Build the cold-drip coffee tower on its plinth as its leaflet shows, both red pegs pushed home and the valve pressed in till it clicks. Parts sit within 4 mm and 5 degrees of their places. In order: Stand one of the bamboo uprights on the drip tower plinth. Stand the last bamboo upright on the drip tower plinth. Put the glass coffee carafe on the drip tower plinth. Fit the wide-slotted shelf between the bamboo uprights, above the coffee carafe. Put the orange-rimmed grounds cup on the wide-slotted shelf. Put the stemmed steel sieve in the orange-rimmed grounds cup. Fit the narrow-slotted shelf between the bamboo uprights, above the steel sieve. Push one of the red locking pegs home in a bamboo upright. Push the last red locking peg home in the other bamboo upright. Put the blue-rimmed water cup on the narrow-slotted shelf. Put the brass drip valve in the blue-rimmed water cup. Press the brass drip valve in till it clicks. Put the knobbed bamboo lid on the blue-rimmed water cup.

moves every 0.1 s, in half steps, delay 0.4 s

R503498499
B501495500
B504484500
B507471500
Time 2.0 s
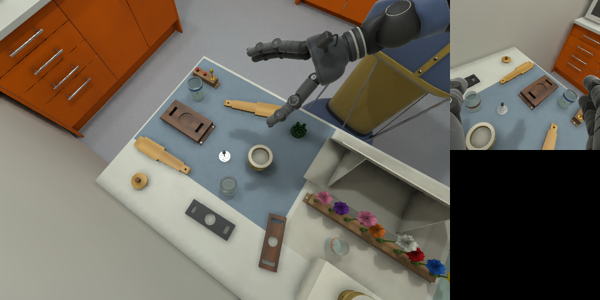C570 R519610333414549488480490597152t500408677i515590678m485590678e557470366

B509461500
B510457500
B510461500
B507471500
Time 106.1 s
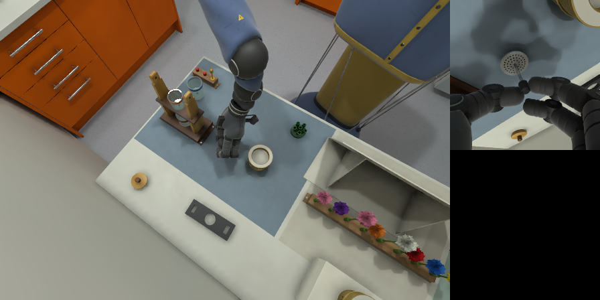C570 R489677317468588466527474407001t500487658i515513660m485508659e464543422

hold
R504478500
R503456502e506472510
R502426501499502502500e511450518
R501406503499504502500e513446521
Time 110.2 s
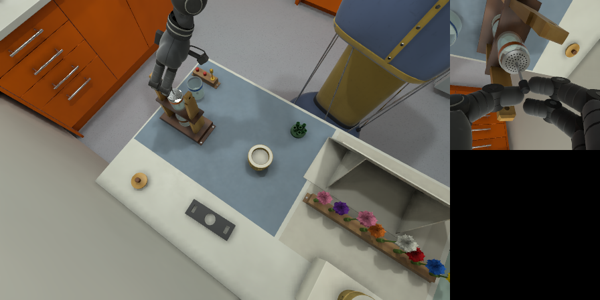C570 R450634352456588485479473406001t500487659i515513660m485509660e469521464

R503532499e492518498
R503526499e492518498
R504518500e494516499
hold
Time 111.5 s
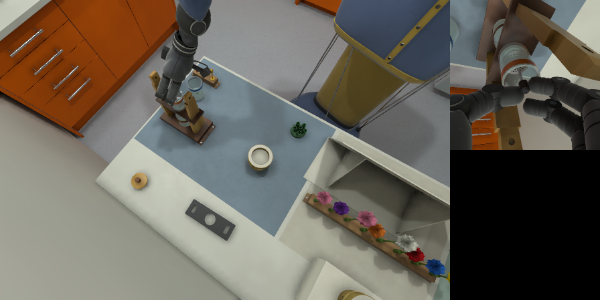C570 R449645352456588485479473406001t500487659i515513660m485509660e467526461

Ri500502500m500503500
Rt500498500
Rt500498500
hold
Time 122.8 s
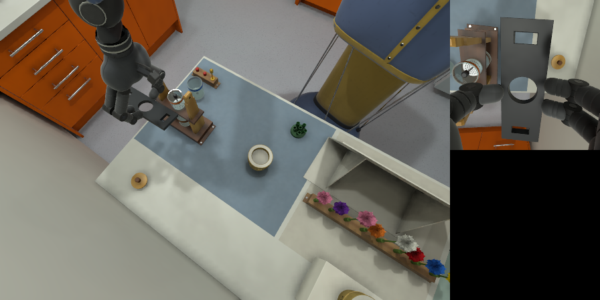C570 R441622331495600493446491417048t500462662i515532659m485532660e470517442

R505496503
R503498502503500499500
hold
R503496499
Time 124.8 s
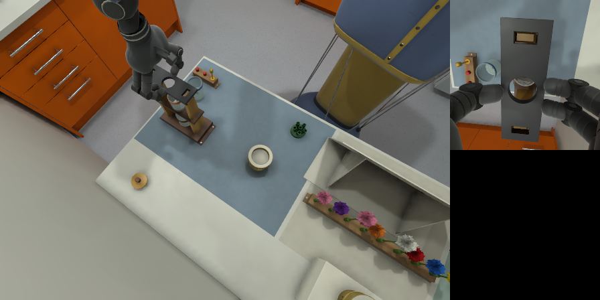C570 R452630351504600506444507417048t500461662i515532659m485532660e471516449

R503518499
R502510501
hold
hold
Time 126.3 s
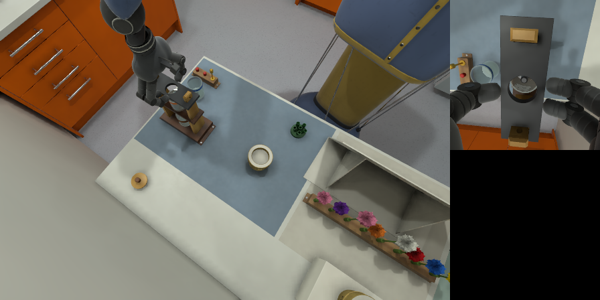C570 R452637351504600506444508417060t500455669i515537665m485537665e469519449

Rt500501499
Rt500501499
hold
hold
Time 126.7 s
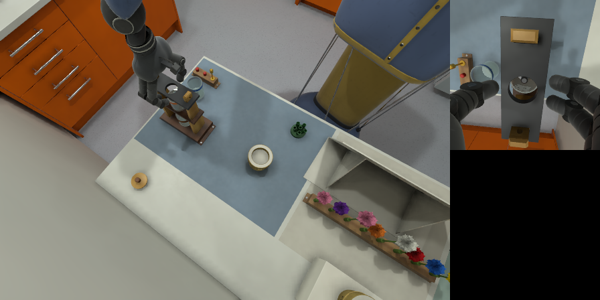C570 R452637351504600506444507417068t500453674i515543674m485543674e469519449

hold
R503496502
hold
R504494500
R504492500
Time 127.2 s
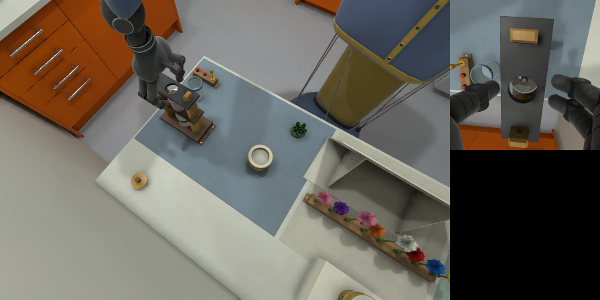C570 R452637351504600506444507417068t500454674i515544675m485544675e469519449

R504490500
hold
R503494499
hold
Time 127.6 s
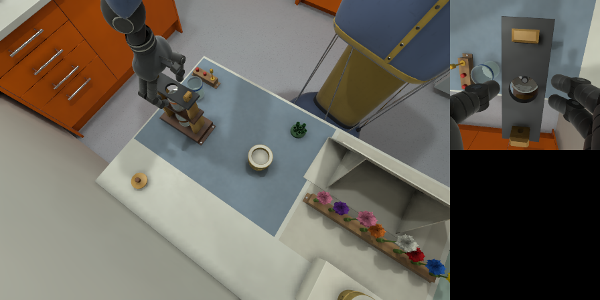C570 R452637352504600506444507417068t500454674i515544675m485544675e469518449

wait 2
R503482502
R504466500
R504442500
R504428500499500502500t500503496i500496494m500496494e520456505
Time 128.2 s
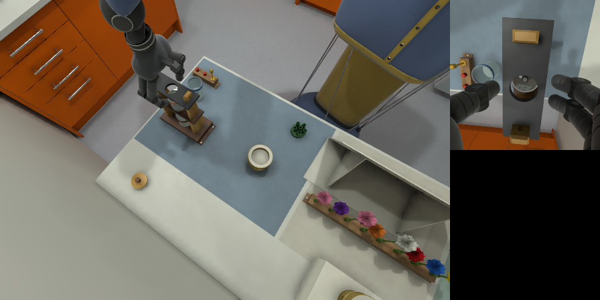C570 R452636352504600506444507417068t500454674i515544675m485544675e470518449

R503418506490498501500t500508490i500488485m500488485e521456540
R503420515479496500500t500512486e513478583
R499442534470496499500t500510489i500490491m500490491e506504625
R498470549467496502500t500506494i500491497m500491497e502532648
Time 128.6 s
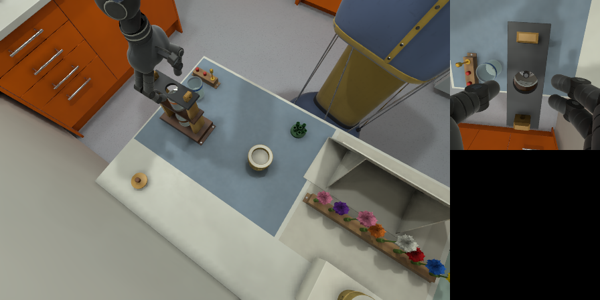C570 R452626352504600505444507417066t500455673i515543674m485543674e472513451

R497496563467496502500t500503498i500488499m500488499e501558657
R497512571471498502500t500502500i500495500m500494500
R498522577475498500500t500505500i500495500m500495500
R499530584479496497500t500507500i500496500m500497500
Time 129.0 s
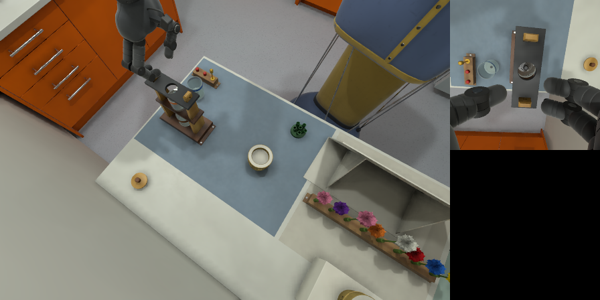C570 R452614357502599487446490416039t500468659i515530660m485530661e475511474

R499540591479494493500t500505500
R500550594480494486500t500504500m500498500e529608631
R500556594480492482500t500504500i500499500e535610621
R499556587479488477500t500500499e536602599
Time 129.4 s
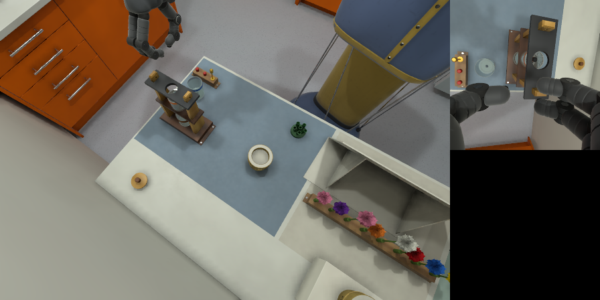C570 R451619373502595469448474418027t500472659i515522660m485522660e477528505

R501560581478486474500t500501499i500498499m500498499
R502558570476484473500i500499500m500499500
R504558562477484471500t500503499i500499499m500498499
R505558553477484471500t500504499i500498499m500497499
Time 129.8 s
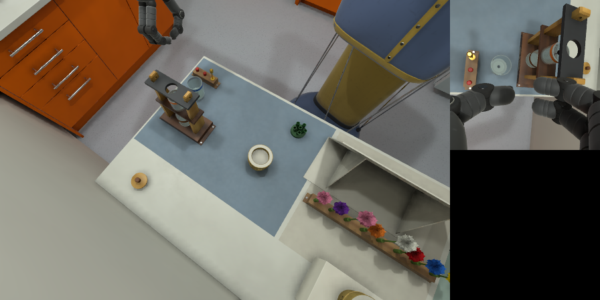C570 R452630392516588455450468420020t500477659i515519660m485520660e485550530

R504558546479486472500t500502500i500501500m500501500
R507560541479486472500t500501501
R507564536476484473500i500502501m500502501
R509570528476484473500t500500501e474498469
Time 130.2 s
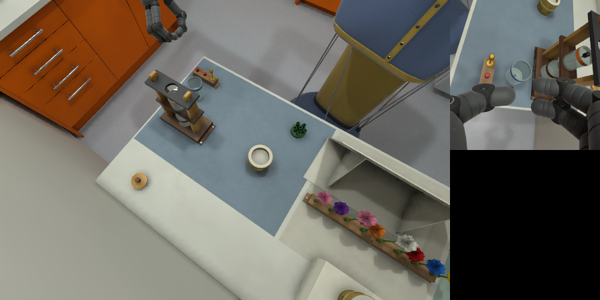C570 R453643405538574444452464420017t500478657i515518659m485518659e490565540

R511574522476486473500e467492452
R513572514480486475500e458502444
R513572510482488479500e458510440
R512564502486492483500e466518446
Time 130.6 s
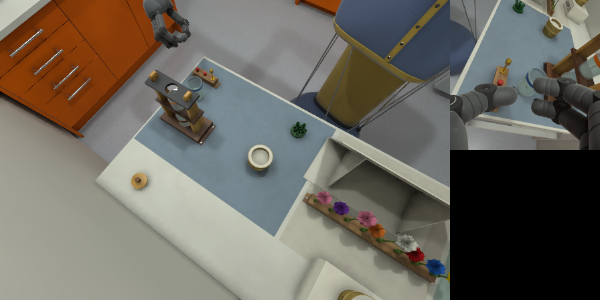C570 R454656413557554438453460421018t500479658i515519660m485519660e488567538

R512548500489494487500e473524458
R510530499e484526475
R507510499497500498500
hold
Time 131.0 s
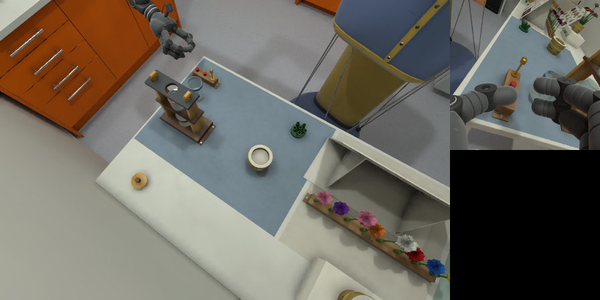C570 R457671415570535438453457423018t500479659i515519660m485520660e480568527

R503496499
hold
hold
R511508492
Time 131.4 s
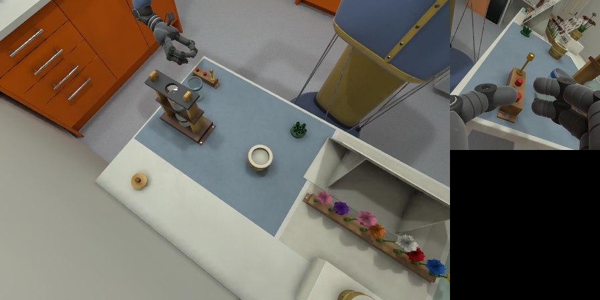C570 R458675415572531438453456424018t500479659i515519660m485520660e479571525

R521520487e497524494
R529530482e497534494
R530534480e497538494
R526530482e497532494
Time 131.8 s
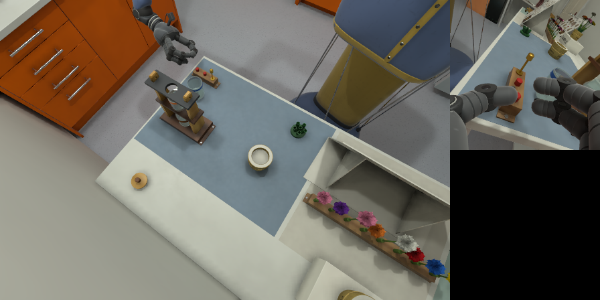C570 R458676414572531438453456424018t500479659i515519660m485520660e478572524

R518522489
R508510493
hold
Rt500503501i500496500m500496500
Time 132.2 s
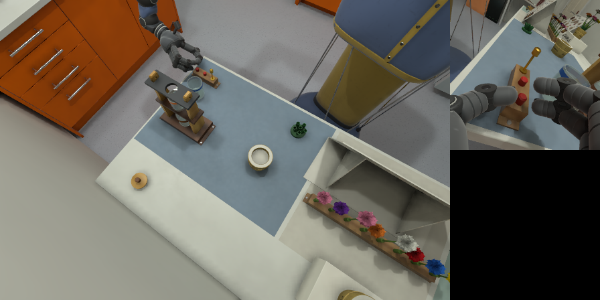C570 R464683410572531438453456423018t500479659i515519660m485520660e478578524

Rt500504501i500495500m500495500
Rm500495500
Rt500504500i500495500m500494499
Rt500504500i500495500m500494499
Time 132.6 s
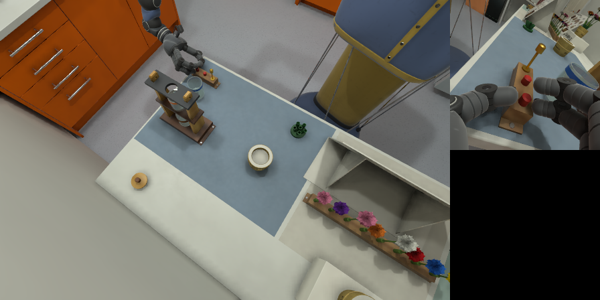C570 R464684410572531438453456424016t500480658i515519660m485519660e478579524

Rt500504500i500495500m500494499
R503500499t500504500i500495500m500494499
Rt500504500i500495500m500494499
R504498500t500499500
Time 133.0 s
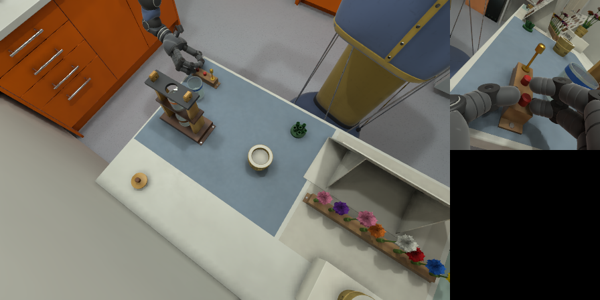C570 R464684409572531438453456424008t500484659i515513660m485516661e478579524

Rt500501498i500500499m500497498
Rt500502497i500500498m500496497
R504496500t500504497i500499498
R502492501i500499499
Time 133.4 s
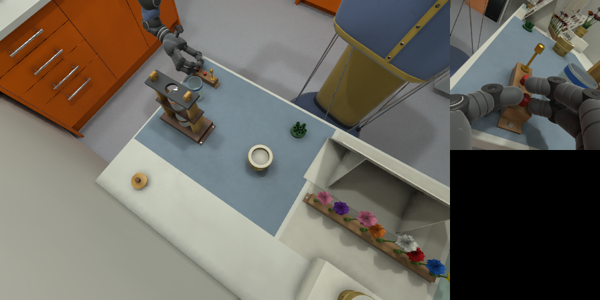C570 R464684409572531438453456424002t500486659i515507660m485515661e478579524

R502484501i500499500m500496499
R502476501t500502499m500497499
R503470499t500501500i500501501m500498500
R503466499
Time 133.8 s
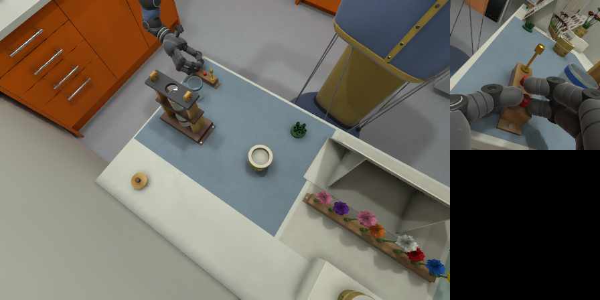C570 R464684409572531438453456424001t500487658i515507658m485514660e478579524

R503466499
R502468501t500502499
R503478499
hold
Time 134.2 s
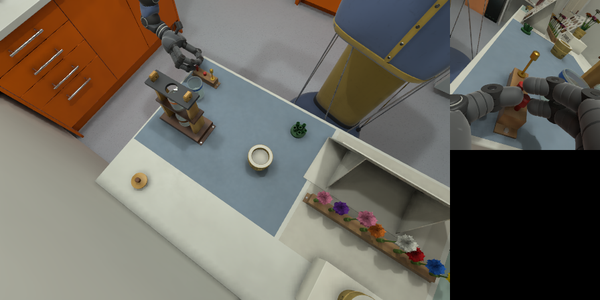C570 R464678409572531438453456424002t500486659i515507659m485514660e480578527

hold
hold
R504478500501500503500
R504456500503502506500
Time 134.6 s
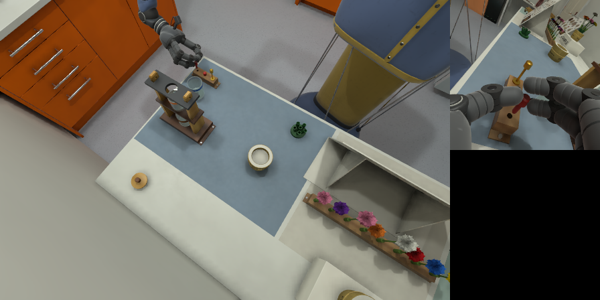C570 R464674409572531438453456424002t500486659i515507659m485514660e481577528

R506430494507506513500
R505412487510508519500
R509398475513508526500
R512396466514510528500t500503498i500499500m500497499
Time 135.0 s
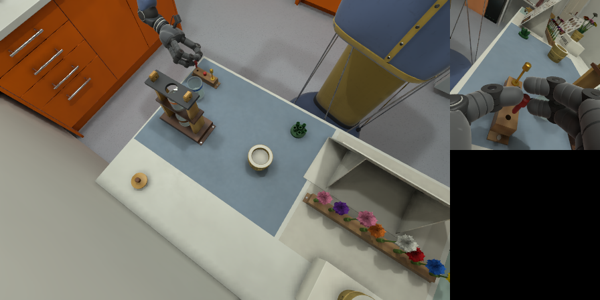C570 R464671409571533437453456424002t500486659i515507659m485514660e482576530

R515400453515510531500
R516410447516510532500
R519422437516510532500t500502499m500498499
R523430430515508534500e482466479
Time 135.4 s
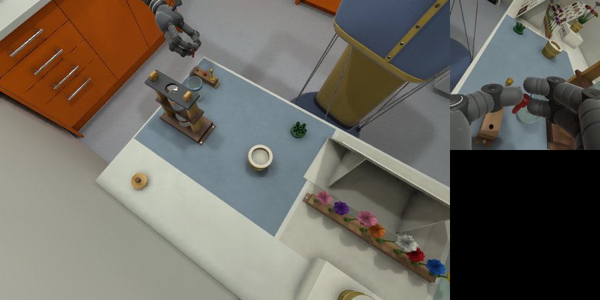C570 R465652404559550437455455423002t500486659i515507659m485514660e490573540

R526436421514506533500i500501500
R529438408514506536500
R533450401514504533500
R535456398513500530500e449434407
